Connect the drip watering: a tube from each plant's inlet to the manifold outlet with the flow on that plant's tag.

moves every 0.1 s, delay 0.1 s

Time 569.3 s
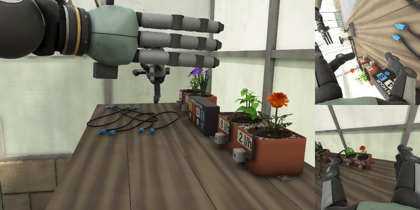C511 R508494362587507549549504413126t500425645i523574647m500574647r477574647e387530346 L498532495491551414530584546060t500547644i523398629m500468632r477398629e432477570

L497514495506523473500t500491490m500510498e516494497
L498514495506524473500t500490487m500511499e516492497
L498514496506525474500t500490490m500511500e516492496
L498515496505526475500t500491494m500505500e516493495
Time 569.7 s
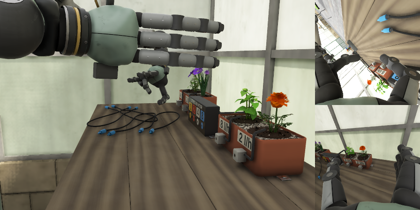C511 R508494362587507549549504413126t500425645i523574647m500574647r477574647e387530346 L497538494485561422569563536038t500535633i523398629m500479630r477398629e437476569

L498516497504527475500t500493498m500504500e514495495
L498517497504527476500t500494500
L498518497504527478500t500494501e515499493
L498519497504526480500t500494500e516497493
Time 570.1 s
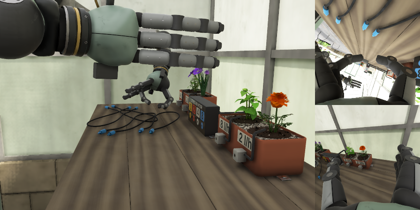C511 R508494362587507549549504413126t500425645i523574647m500574647r477574647e387530346 L497546493480572433595530504025t500527629i523398629m500484630r477398629e443474567

L499521498504521485500t500494500e514498493
L499522498503515490500t500495500
L499521499502508495500t500495500
L499518499t500499499m500503499
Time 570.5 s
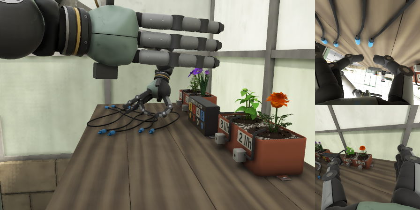C511 R508494362587507549549504413126t500425645i523574647m500574647r477574647e387530346 L497556492477579443597511477019t500521629i523398629m500484630r477398629e449473563

L499511500t500494497i500502502m500511495r500502502
Lt500498500i500500499m500499500r500500499
hold
Lm500494503
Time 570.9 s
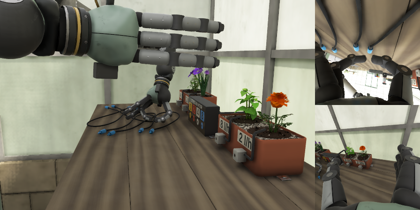C511 R508494362587507549549504413126t500425645i523574647m500574647r477574647e387530346 L497560492477579443597511477013t500517628i523400632m500487629r477400632e450476562

hold
Li500498498r500498498
L499499499
L499498499i500498498r500498498
hold
Li500498498r500498498
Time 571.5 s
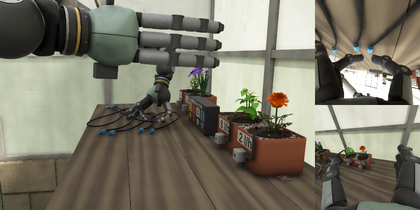C511 R508494362587507549549504413126t500425645i523574647m500574647r477574647e387530346 L497560492477579443597511477015t500517629i523403634m500484631r477403634e450476562

hold
hold
L500502501505501498500
L500505501510501496500i500495496r500495496
L500506501513501494500
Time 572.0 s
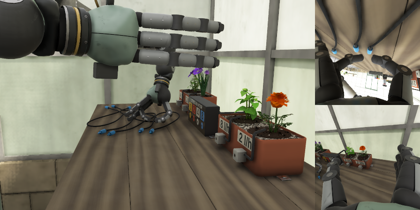C511 R508494362587507549549504413126t500425645i523574647m500574647r477574647e387530346 L497561492479584449597510477015t500517629i523404635m500484631r477404635e450475562

L500507501515502494500
L500507501516502494500i500496496r500496496
L501507500514502494500i500497497r500497497
L500509499510501496500i500497497r500497497
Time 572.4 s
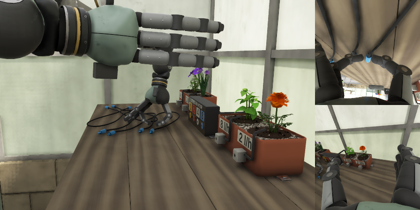C511 R508494362587507549549504413126t500425645i523574647m500574647r477574647e387530346 L497565493486594469597506475015t500517629i523401632m500484631r477401632e453475560

L499511497506500498500
L497508491
L496505487
L496503487
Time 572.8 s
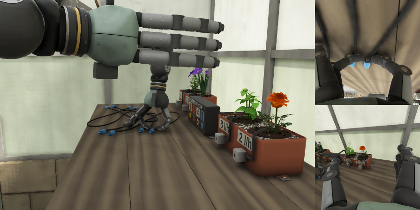C511 R508494362587507549549504413126t500425645i523574647m500574647r477574647e387530346 L497568491488596474597506476015t500517629i523401632m500484631r477401632e455477558

L496502489i500495495
Li500495495
Li500495495
Li500495495
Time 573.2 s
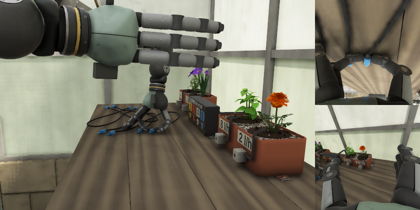C511 R508494362587507550549504413126t500425645i523574647m500574647r477574647e387530346 L496569488488596475597506476014t500517628i523399631m500484631r477401632e457478557

Li500496496
Lt500500501i500498498m500502499
Lt500496501i500499499m500505500
hold
Lm500502500
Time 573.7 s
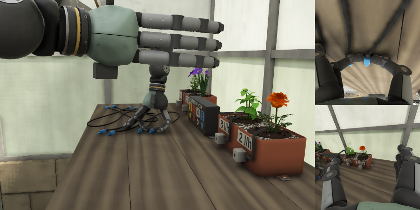C511 R508494362587507549549504413126t500425645i523574647m500574647r477574647e387530346 L497569487488596474597505476011t500515628i523399631m500487631r477401632e457478557

Lt500493496i500500499m500514491r500498498
Lt500484489i500503502m500527478r500501501
Lt500478482i500505504m500535466r500504503
Li500507506m500533469r500506505
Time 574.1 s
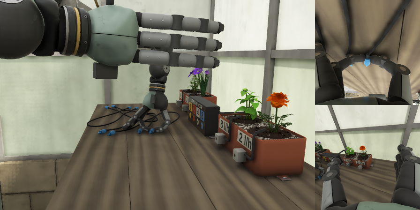C511 R508494362587507549549504413126t500425645i523574647m500574647r477574647e387530346 L496569488488596475597506476007t500513628i523401632m500489629r477402633e457478557

Lt500477482i500508506m500535468r500506505
Lt500478483i500508506r500507505
Lr500504503
Li500506505r500502501
